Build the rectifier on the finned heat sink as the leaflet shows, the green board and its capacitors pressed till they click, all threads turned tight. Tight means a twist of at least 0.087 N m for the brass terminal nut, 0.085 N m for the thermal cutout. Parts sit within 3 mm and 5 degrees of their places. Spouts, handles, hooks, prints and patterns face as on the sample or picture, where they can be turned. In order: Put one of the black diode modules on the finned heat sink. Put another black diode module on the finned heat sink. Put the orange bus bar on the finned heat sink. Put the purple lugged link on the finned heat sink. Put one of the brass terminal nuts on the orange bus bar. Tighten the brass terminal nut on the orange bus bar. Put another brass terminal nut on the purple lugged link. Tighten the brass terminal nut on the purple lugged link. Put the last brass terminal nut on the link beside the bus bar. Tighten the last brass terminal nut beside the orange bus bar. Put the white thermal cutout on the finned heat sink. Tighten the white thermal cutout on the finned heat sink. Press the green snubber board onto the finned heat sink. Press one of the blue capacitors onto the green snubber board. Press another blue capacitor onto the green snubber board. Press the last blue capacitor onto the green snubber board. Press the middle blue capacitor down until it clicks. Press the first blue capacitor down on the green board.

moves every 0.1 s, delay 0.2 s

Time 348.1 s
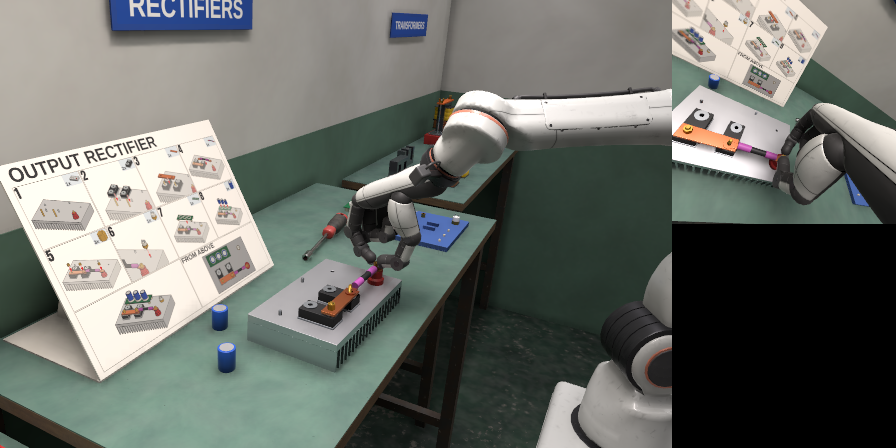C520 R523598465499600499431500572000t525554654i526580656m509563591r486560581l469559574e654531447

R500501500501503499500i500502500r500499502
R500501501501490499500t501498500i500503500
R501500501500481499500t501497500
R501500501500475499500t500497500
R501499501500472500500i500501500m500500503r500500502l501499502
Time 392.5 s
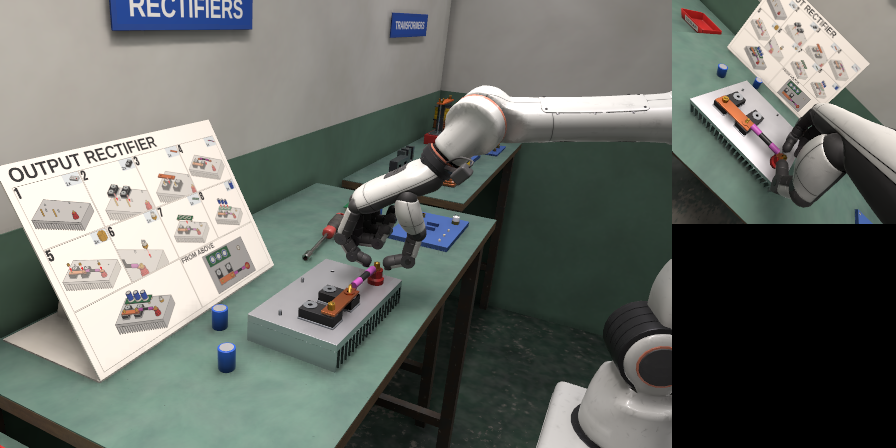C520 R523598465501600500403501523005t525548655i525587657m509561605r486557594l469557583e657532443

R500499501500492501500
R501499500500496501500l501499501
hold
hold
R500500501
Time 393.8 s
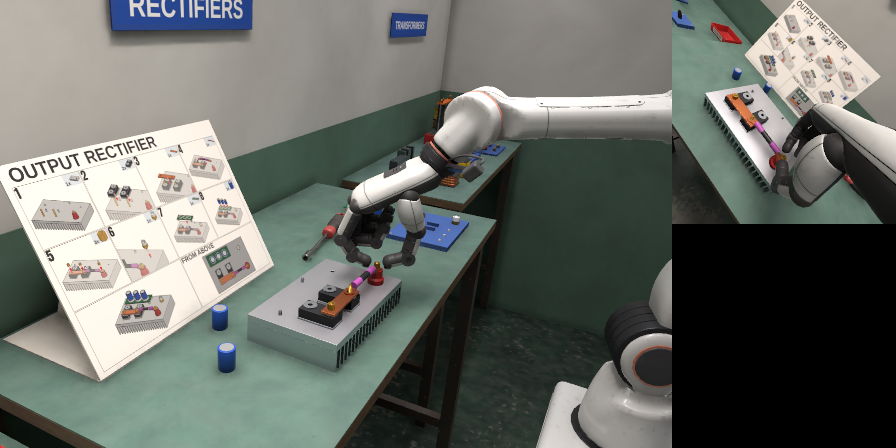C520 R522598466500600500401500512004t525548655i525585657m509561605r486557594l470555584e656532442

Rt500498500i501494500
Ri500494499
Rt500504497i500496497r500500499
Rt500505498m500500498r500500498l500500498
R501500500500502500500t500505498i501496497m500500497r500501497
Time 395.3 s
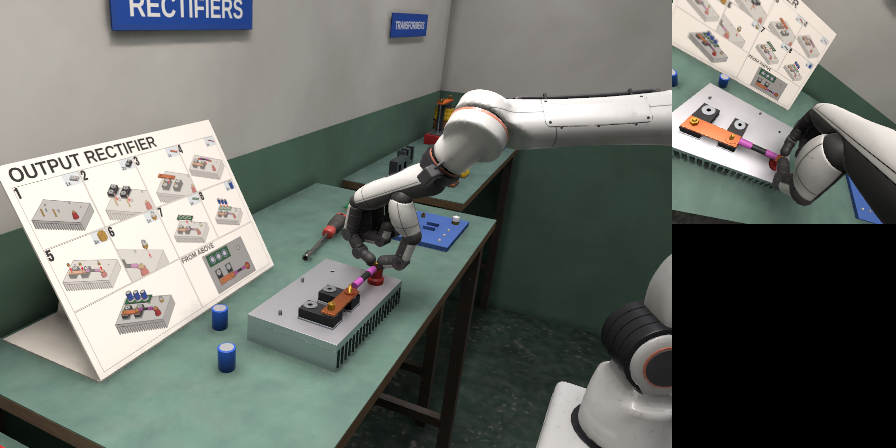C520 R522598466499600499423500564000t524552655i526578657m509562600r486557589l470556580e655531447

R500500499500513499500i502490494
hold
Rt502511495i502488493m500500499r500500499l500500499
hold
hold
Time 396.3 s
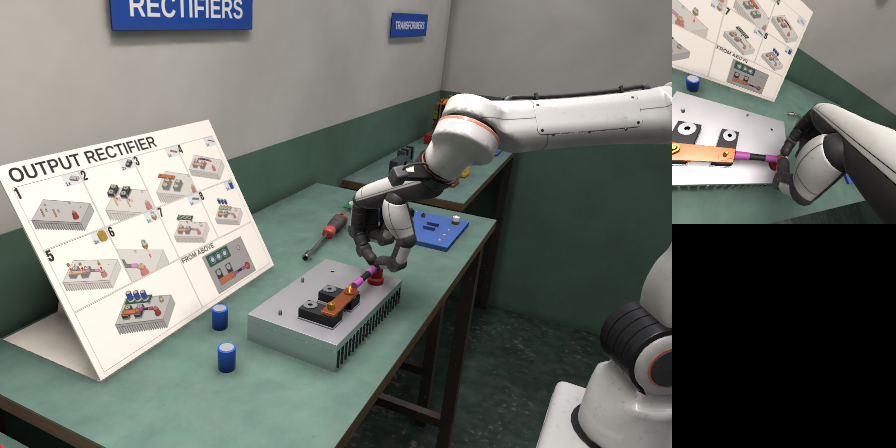C520 R522598466500600500439500579000t524552655i526578658m509562597r486558586l469557578e650530448

R501500501500479500500t500497500i499503500
R501499501499475500500t500496500i499507500m500500503r500500503l500500502
R501499501499474500500t500498500i499505499r500498504
R500498501500476501500m500500503r500498504l500500502
R500499501500478501500m499500503r500500503l500500502
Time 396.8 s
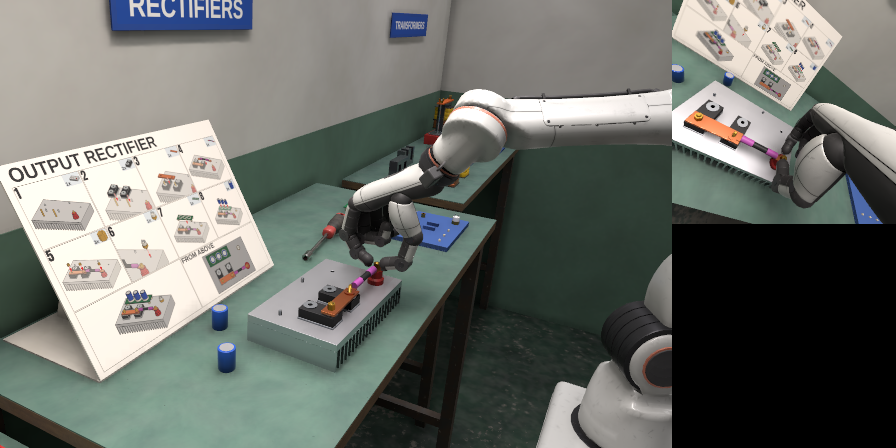C520 R522599465501600500415501553004t524548655i525584657m509562599r486558588l469557579e655531446

R500499501500479501500m499500503r500500503l501500502
R500499501499480501500m500500503l501500502
R501499500499480501500m500500503r500500502l501500502
R501500500499481500500l500499502
R500500501499482500500
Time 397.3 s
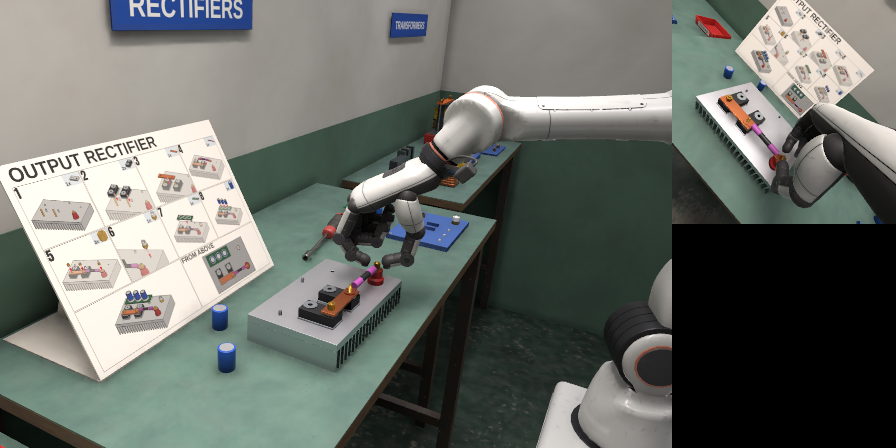C520 R522598466501600500401500515005t524547655i525586657m509561603r486557593l470557582e656532442

R500500501499484500500
R500499500499488501500l501499501
R500499500500492500500
R500499500500496500500
hold
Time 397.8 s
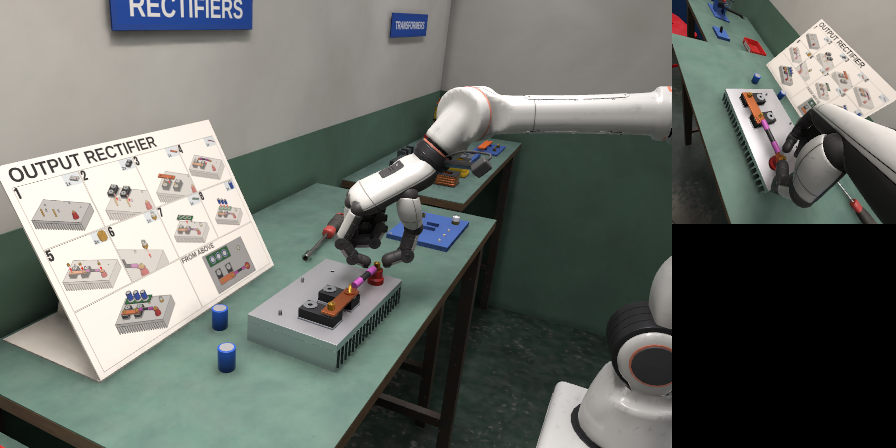C520 R522598466500600500401500486005t524547655i525586657m509561605r486557594l470555584e652531441

hold
hold
hold
R502500500500504500500
R503499500500507500500t500503500i500497500
R503499500500505500500t501505500i501495500
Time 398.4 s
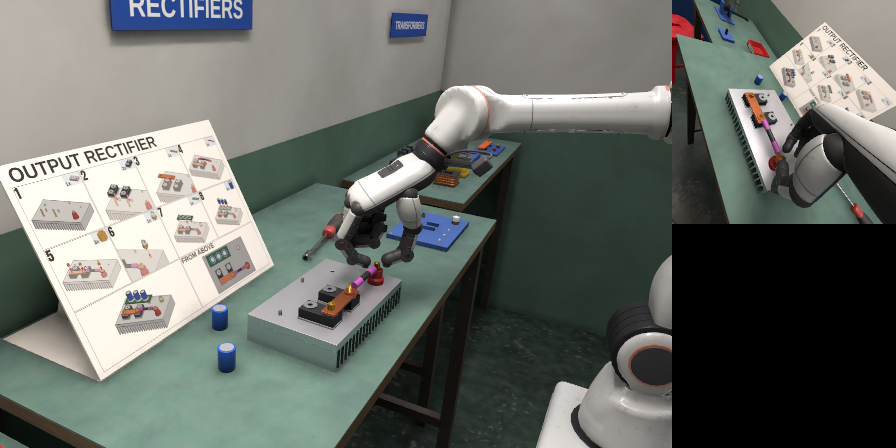C520 R522598466500600500401500485005t524547655i525586657m509561605r486557594l470555585e651531441

Ri501495500
Rt500504500i501494500
Ri501494499
Rt500503500i501494499
Rt500503500i501493499
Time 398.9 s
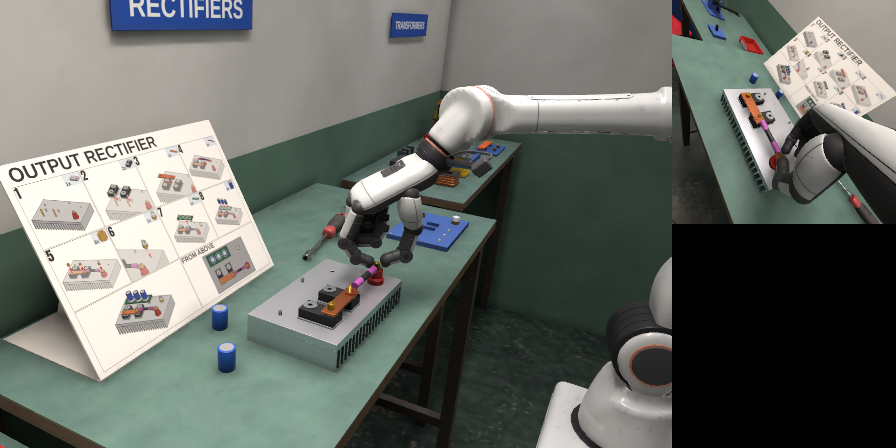C520 R522598466500600500400500491000t525553655i526582658m509561605r486557594l470555585e653531441

Rt500499500
Rt500503498i500496497r500500499l500500499
Rt501504497i501495496m500501498r500501497l500501498
R502502499500502500500t501506497i501493496m500501497r500501496l500501497
R501501499500510500500t501506498m500500496l500501497
R501501499500517500500t501507497i501492496m500500497r499500497
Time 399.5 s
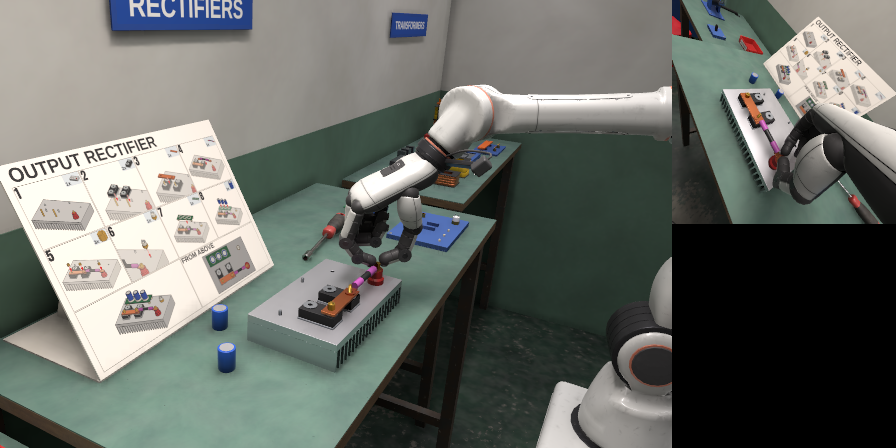C520 R522598466500600500400500491000t524554655i526579657m509562604r486557593l470555584e653531441

R502501499500521500500t501508497i501491496m500500497l500500498
R502501499500522500500
R502501499500523500500t502509496i502490495m500500498r500501498
R502501500500523500500
R501501500500522500500t502510495i502488494l501500499
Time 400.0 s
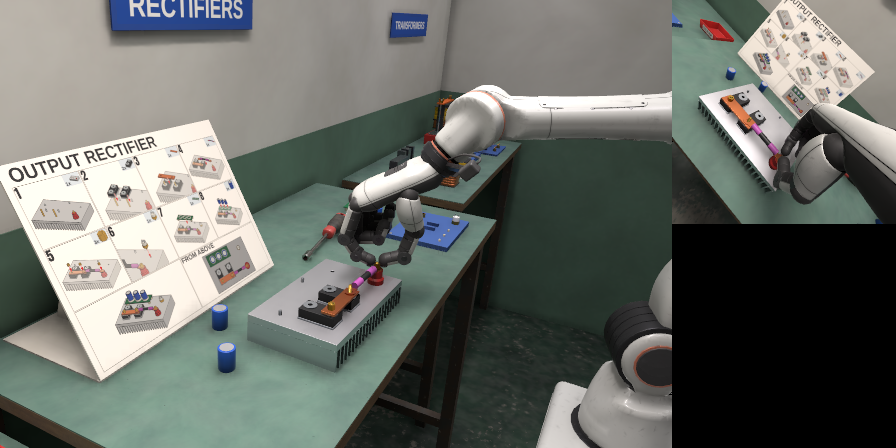C520 R522598466500600500402500521000t524554655i526579658m509562599r486557589l469556580e657532442

R501501500500522500500
R501501500501522500500
R501501500501521499500t502512494i503487493m500500498r500500499l500501499
R500501500500514499500
Rt502513494i503486492r500501498l500500499
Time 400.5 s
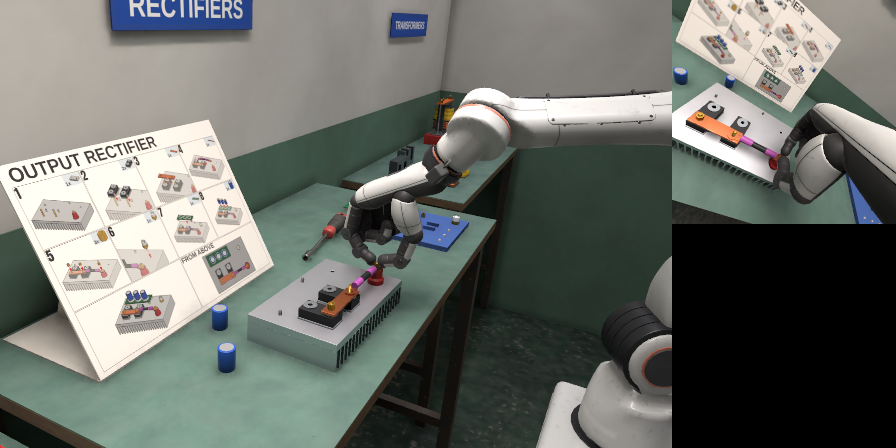C520 R523598466499600500419500558000t524554655i526579658m509562598r486558587l470556579e657532446

hold
Rt502514493i502485491m500500499l501500499
hold
Rt502515492i502484491m500500499r500500499l501501499
Rt501512494i501488493l500500499
R500501499500497500500t500504498i500496498l500499500
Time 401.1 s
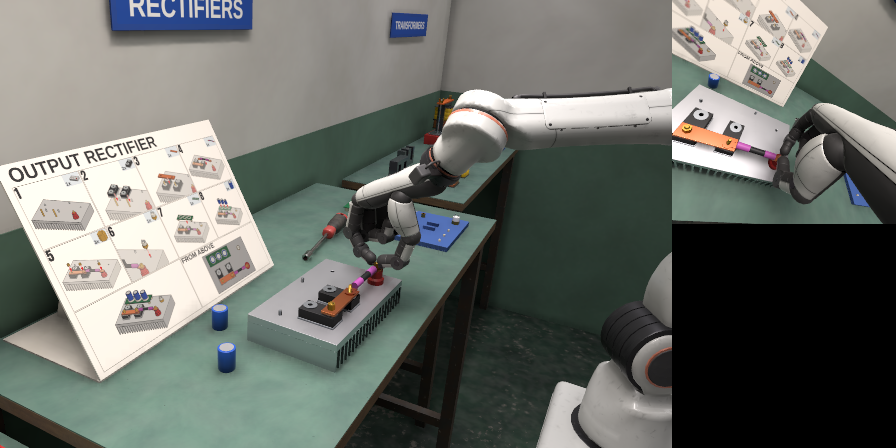C520 R523598466500600500427500568000t525554655i527579658m509562595r486559585l470557577e654531447

R500501499500494500500t500499500i500501500m500500501r500500501l500500501
R500501500500492500500i501501500r500500501l500500501
R500501500500491500500t500497500i500502500
R501500500500490500500t500497500i500503500
R501499501500489500500t500494500i499507500m500500501r500500501l501500501
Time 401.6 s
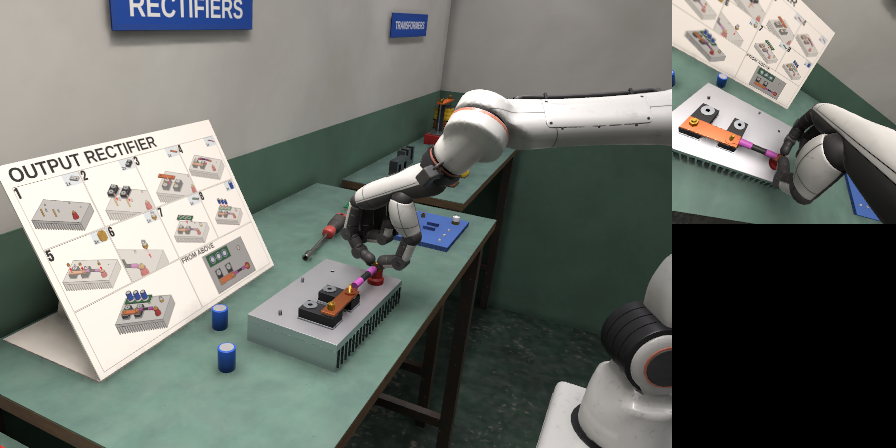C520 R523598465500600500421500561000t524553655i527580658m509562596r486559585l469557578e655531447

R501499501500485500500t500496500i499506499m500500505r500500503l501500502
R500500501500482500500i498503499m500499507l500500502
R500500501500481500500i499500499m500500506r500500503l500500502
R501499500499482500500r500500503l500500502
R501499500499485501500m500500502l500500502
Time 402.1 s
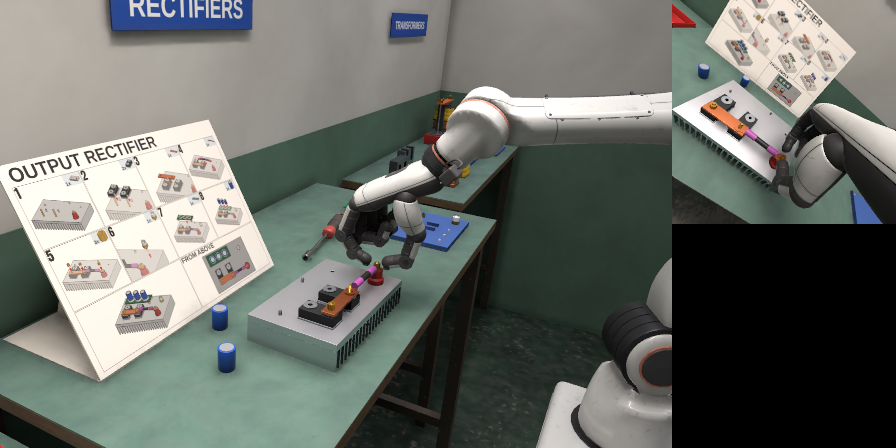C520 R522598466501600501407501537005t524548655i525587657m509561602r486559588l469557580e657532444

R500499501499487501500i500499500m500500502r499500503l500500502
R500499501500490501500l501500502
R500499501500493500500r500499502
Rl501499501
Rr500499501
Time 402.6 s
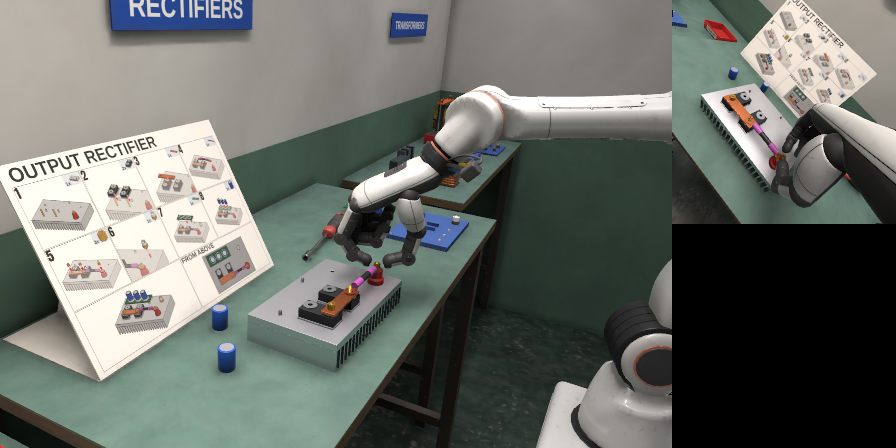C520 R522598466500600500401500513005t524548655i525586657m509562605r485559592l469557583e657532442

Rr500499501l500499501
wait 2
R501500500500498500500l501500500
R501501499500495500500
R500501499500492500500
R500500500500489500500
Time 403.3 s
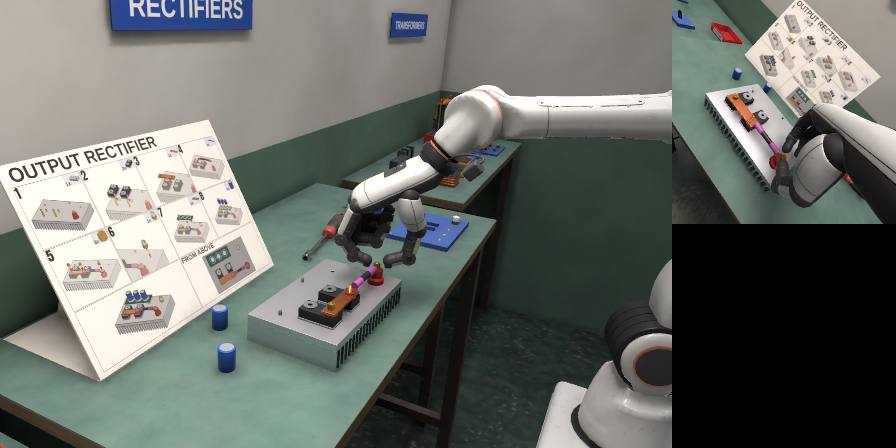C520 R523598465500600500400500509005t524548655i525586657m509562605r486557594l470556584e656532442

R500500500499486500500
R500500501499485500500
R500499501500486500500
R501499500500487500500
R501499500499490500500
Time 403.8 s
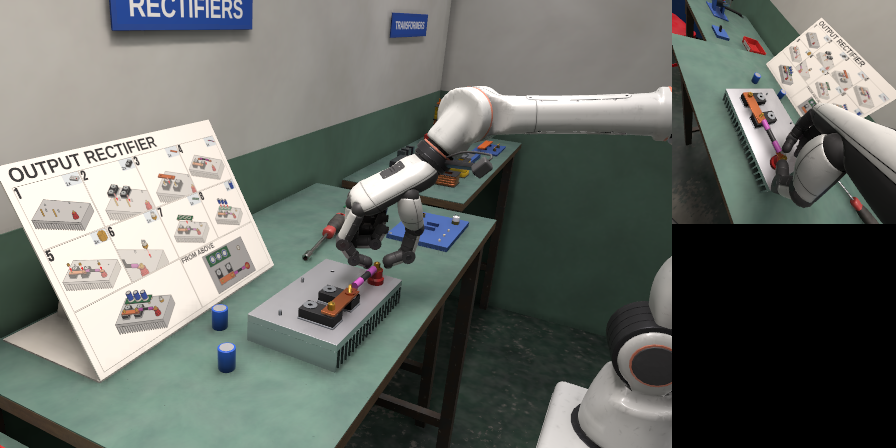C520 R522598465500600500401500486005t524548655i525586657m509562605r486557594l470556584e652531441

R501500500499493500500t500503500
R501500500500496500500t500505500
hold
Rt500504500
hold
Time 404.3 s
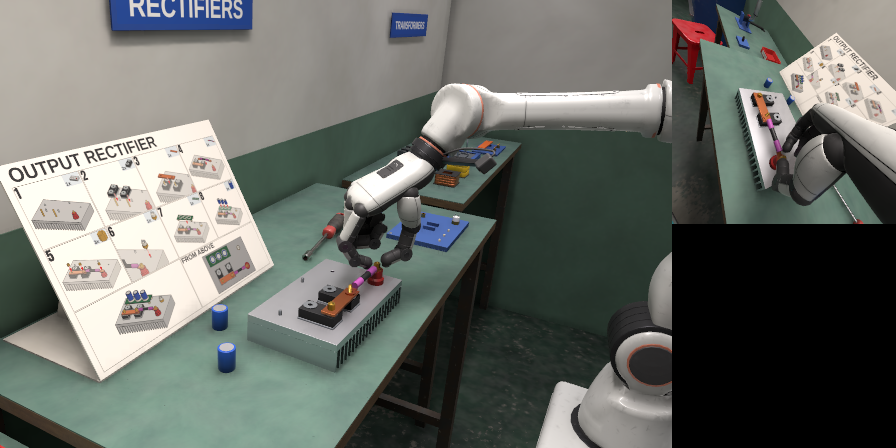C520 R522598465500600500404500472002t524551655i525587657m509562605r486557594l470556584e649530441

Rt500498499
Rt501504497i501493497m500500499r500500498l500500499
Rt502512493i503485492m500500496r500500496l500500497
Rt503521489i505477487m500499495r500500496l501500496
Rt503523488i505476486m500500495r500500496l501501496
Ri505478487m500500495r500500496l501501496
Rt502523487i504480489m500500496r500501496l501501497
R500501499500501500500m500500496r500501496l500501497
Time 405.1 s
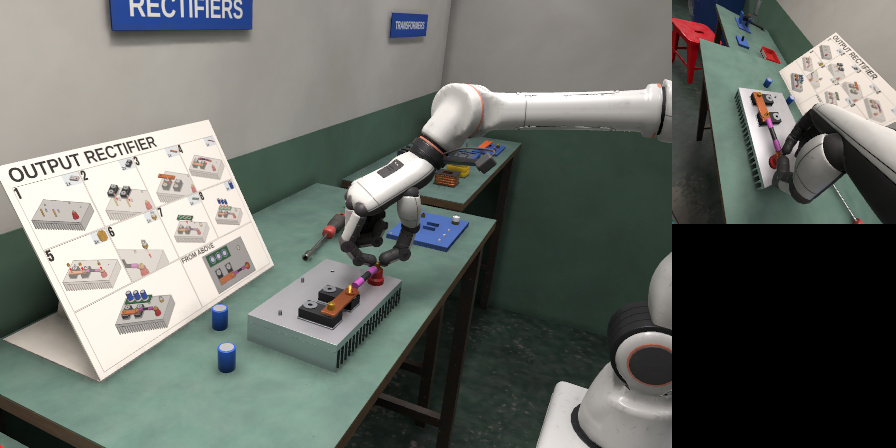C520 R522598466500600500404500472000t526555654i526581654m509561600r486557589l470556580e649530441

R500501499500509500500m500500496r500501496l500501497
R501501499500518500500i504480488m500500496r500501496l500501497
R501501499500522500500m500500496r499501496l500501497
R501501500500522500500
R501502500501522500500t503523486m500502498r499502498l500501498
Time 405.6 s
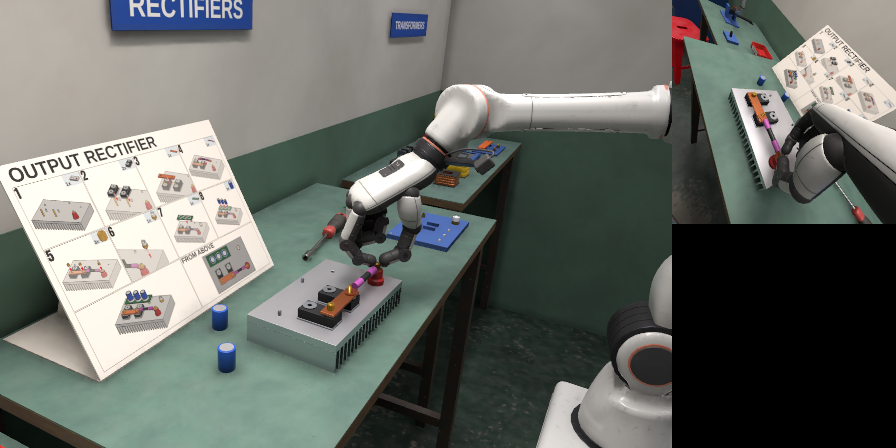C520 R522598465500600500401500485000t526555654i526580655m509562593r486558583l470558575e652531441

R501502500501522500500
R500502500500523500500
R500502500500523500500
R500502500501522500500
R500501500501521500500
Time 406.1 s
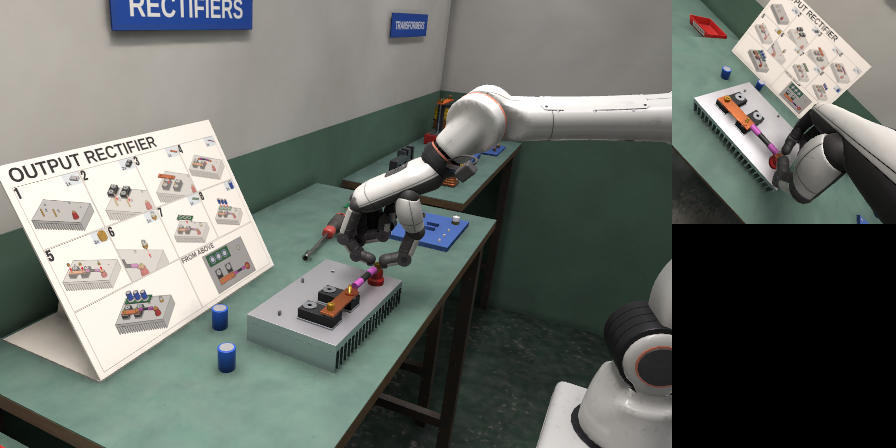C520 R523598465501600499404501527000t525555654i526580655m509564590r485560580l469559572e657532443

R500501500501514500500
hold
R499501501500500500500
hold
hold
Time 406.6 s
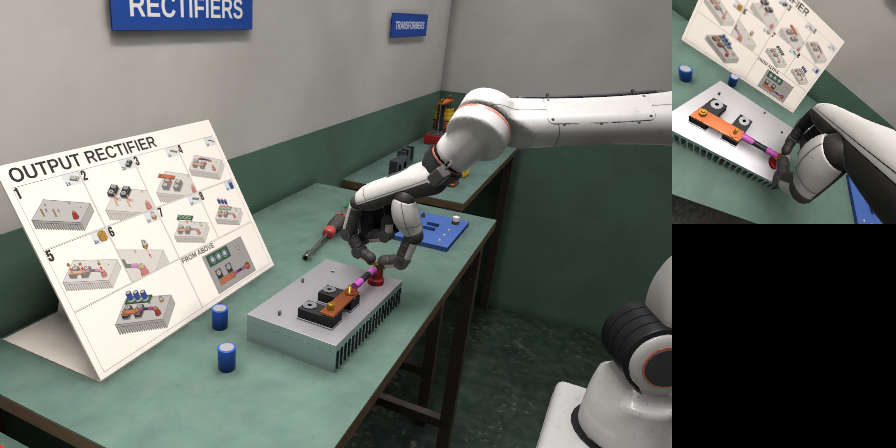C520 R523598465500600500415500553000t525555654i526580655m509564590r485560580l469559572e657532446

R500501501500497500500t502518490i503484491m500500499r500501499
R500501501500494500500t500506497i501494497
R500501501500492500500t500499500i500501500m500500501r500499500
R500501501500492501500t500498500m500500501r500499500
R500501501500493501500t500497500i500503500
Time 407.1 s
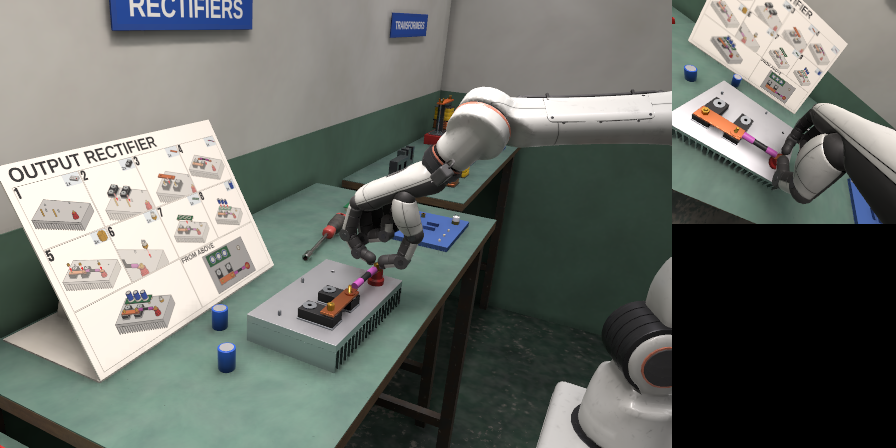C520 R523598465501600500413501549000t525555655i526580655m509564589r486561579l469559572e657532445

R500500501500493501500t500497500i500503500
R500499501500489500500t500497500
R500499501500485500500t499496500i499501501m500499505r500498503l501498505
R500499501500485500500i499501501m500499508r500498509
R500499501500487500500i499502501m499500508r500499507l501498508
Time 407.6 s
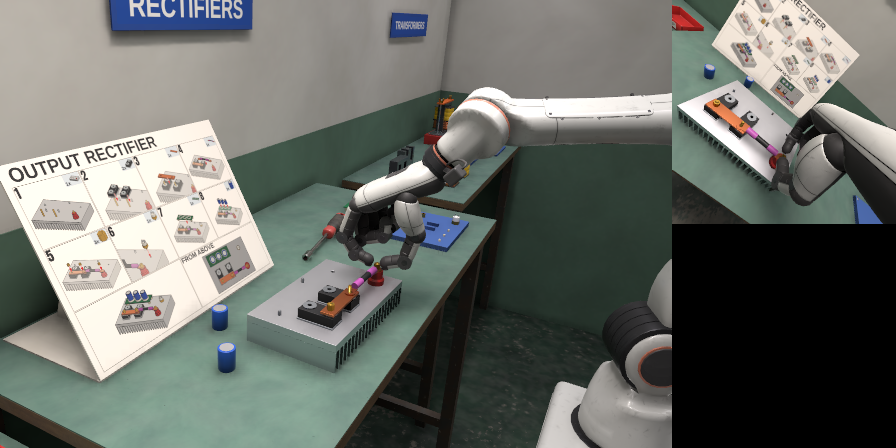C520 R523598465500600500406501534001t525551654i526583655m509564590r486559580l469559572e658532444

R500499500500490501500m500500503r500499504l501498506
R501500501500493501500m500500503r500500503l500500504
R501500501m500500503r500500503l500500502
Rr500500503l500500503
R500499500499500500500m500500503r500500503l501500502
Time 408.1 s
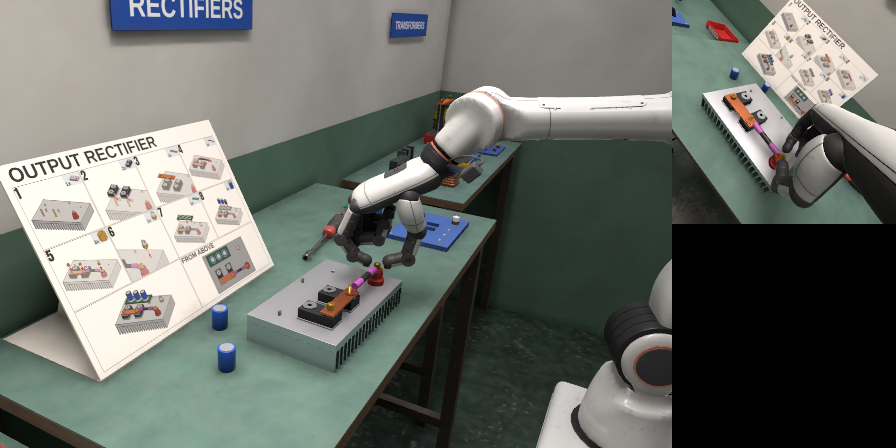C520 R522598465500600501401500512005t525548654i525586656m509562599r486557588l469556581e657532442

Rm500500503r500500503l501499502
Rm500500503
Rm499500503
hold
hold
R501501499500502500500
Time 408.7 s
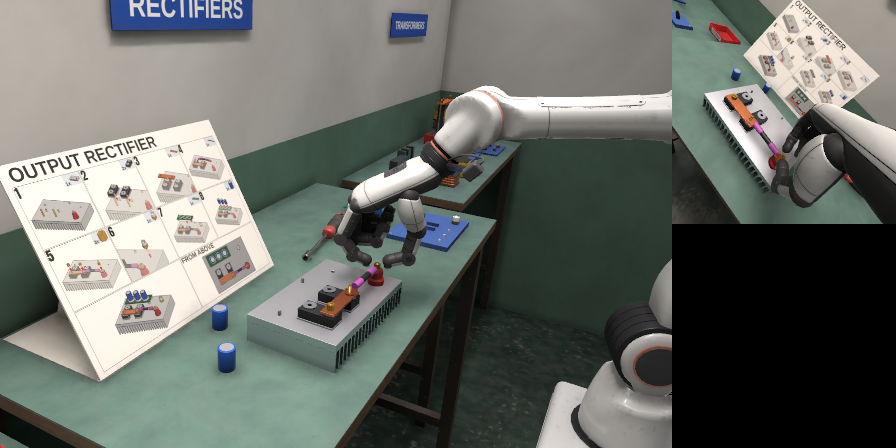C520 R522598465500600500401500511005t524548655i525586656m509562605r486557593l470555585e656532441

R501501498500505500500
R501500499500509500500
R501500500500511500500
R501500500500513500500i501499500
R500500500500515500500
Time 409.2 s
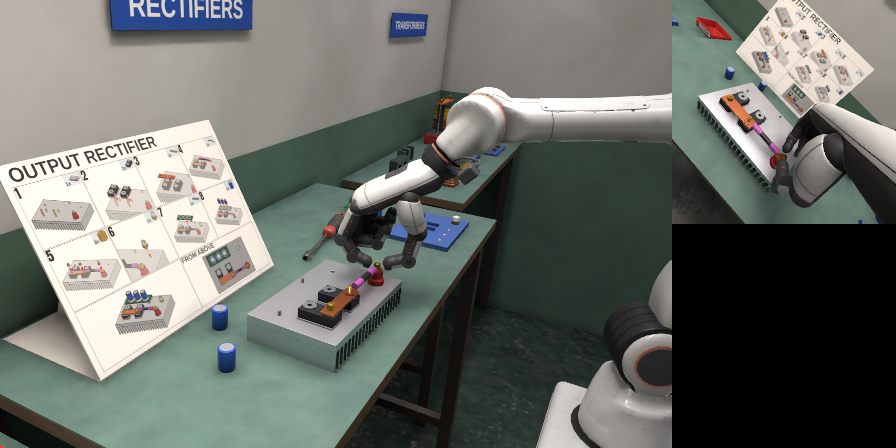C520 R523599465500600500402500521005t524548655i525586656m509562605r486557593l470555585e657532442

R500499500501515500500
R500499500501514500500
R500499500500511500500i499500500
R500499501500508500500t500503500i499498500
Rt500505500i500495500
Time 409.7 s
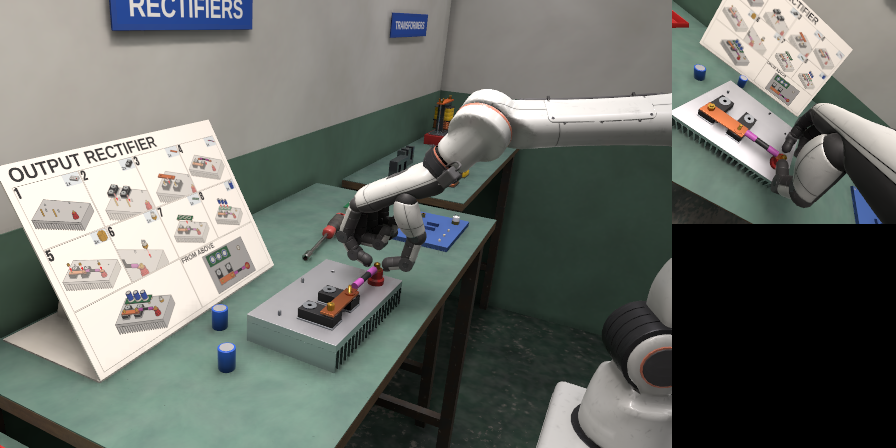C520 R523599465500600500411500546005t524548655i526585656m508562605r486557593l470555585e658532445

R501500500
Rt500504500i501495500
Ri501495500
Rt500503500i500495500
Rt500502498i500496497l500500499
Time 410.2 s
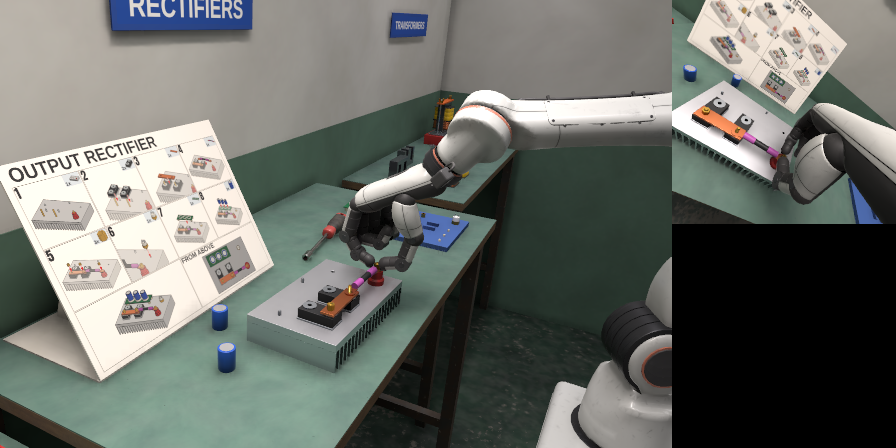C520 R523599465500600500414500550000t525553655i526581657m508562605r486557593l470555585e658532446

Rt502512493i502487492m500500496r500501497l501501497
Rt503521488i504479486r500500496l501501496
Rt503521488i505478486m500500495r500500496l501501496
R501500500500502500500t502518491i504481489m500500495r500500496l501501496
R500500500500509500500t501515492i503483490r500500496l501501497
R500500500500517500500t501513494i503485492m500500496r500501496l500501497
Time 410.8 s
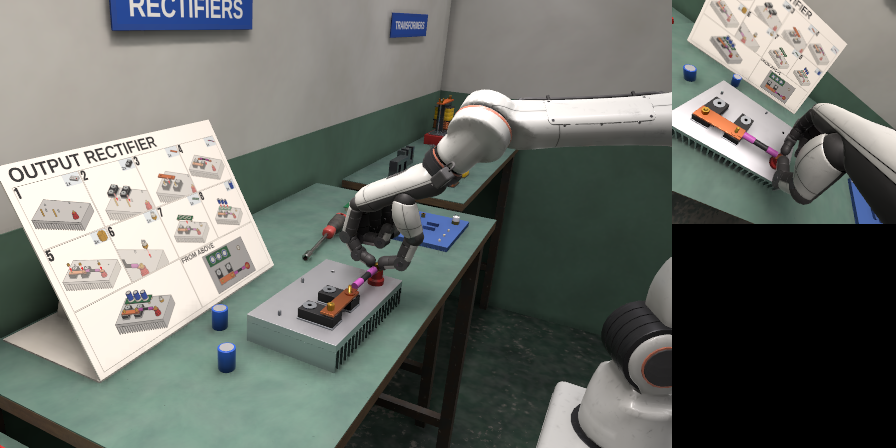C520 R523599465500600500414500550000t525554654i527580657m509562601r486557590l470556581e657532446

R501500500500521500500t501515492i503483490m500500496r500501496l500501497
R500500500500523500500t502518490i501482488m501500496r499501496l500501497
R501500501500522500500t503520489i504479486m501500496r499501496l500501497
R502500501500522499500t504523487i505477484m500500496l500501497
R502500501499522499500t504524486i505476483m500501497r500502498
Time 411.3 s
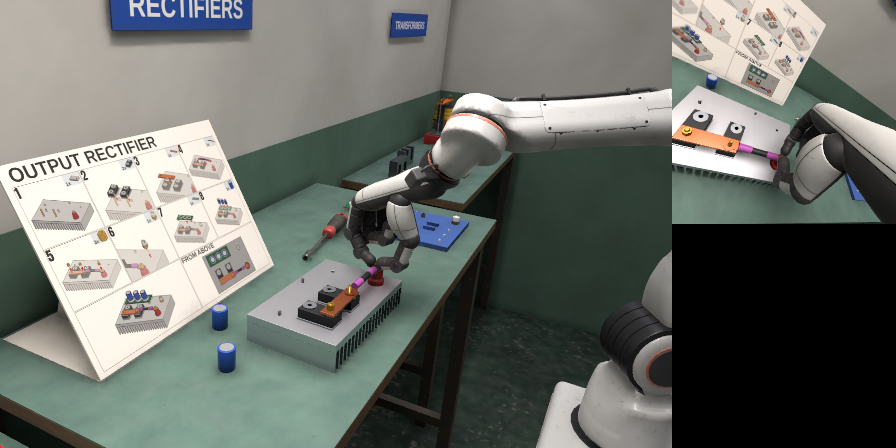C520 R522599465499600500432500574000t524554654i526579657m509562594r486558583l470558576e653531448

R502501500500521499500m500502498r500502498
R501501500500513499500
hold
hold
R501501501500497500500t505518491i503481488
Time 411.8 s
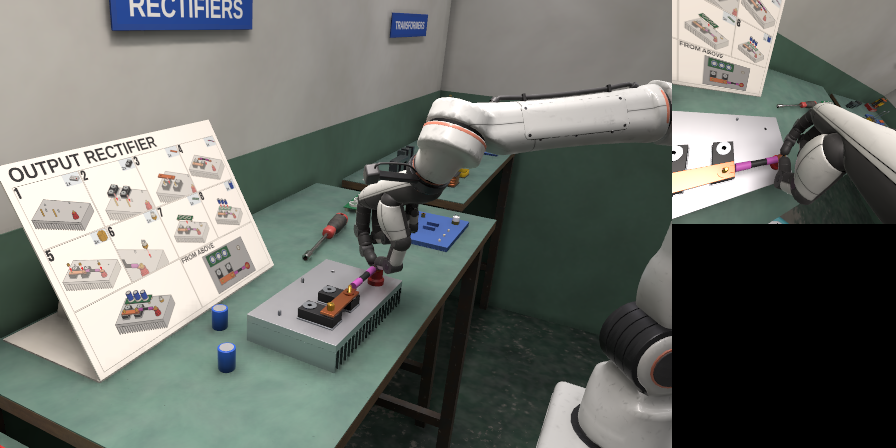C520 R523598465500600500463500593000t522555654i527579658m509564589r486560580l469559573e643529448

R501501500500494500500t502506497i501493496
R501501500500492499500t500499500i501500500
R501501501500489499500i501501500
R501501501500480500500t500497500i500502500
R501500501500472500500t500497500i500503500
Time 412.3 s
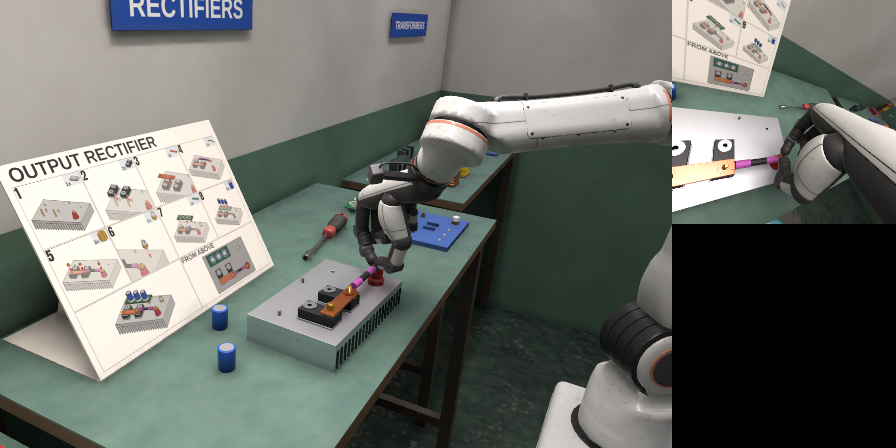C520 R523598465500600500456500590000t523554654i527579657m509564589r486560580l469559572e645530448

R501499501500468501500t500494500i499507500m500499502r500499502l500499502
R501499501500467501500t501496500i499506499m500499508r500496504l500499504
R501498501500470501500i498503499m500497511r500498508l500498504
R500498501500474502500t501500501i499499500m499498510r500499506l501498508
R500498501500476502500t501500501m499500507r500500504l501498506
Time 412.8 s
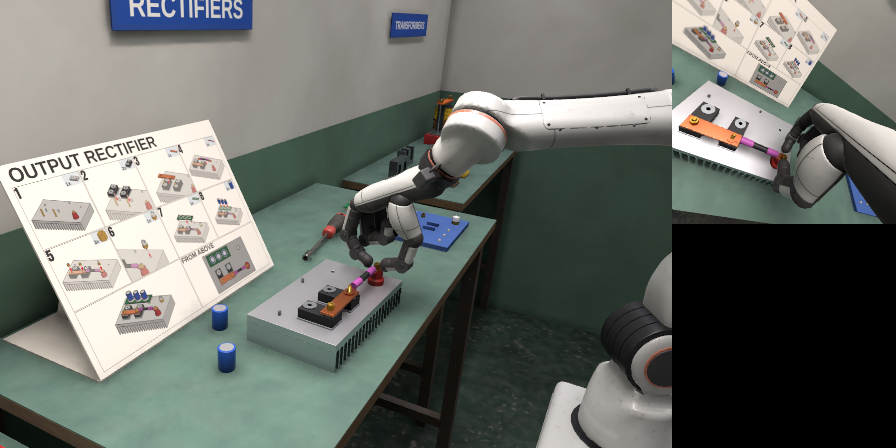C520 R523599465502600500419502558005t523548654i526586657m509563592r486558582l469558574e655531446

R500498501500478501500i500499500m500500503r500500503l500501504
R500498501500481501500m500501503r500500503l500500503
R500499501499484501500r500500503
R500499501499487501500r500500503l501499501
R500499501500491501500m500500501r500500503l501499501
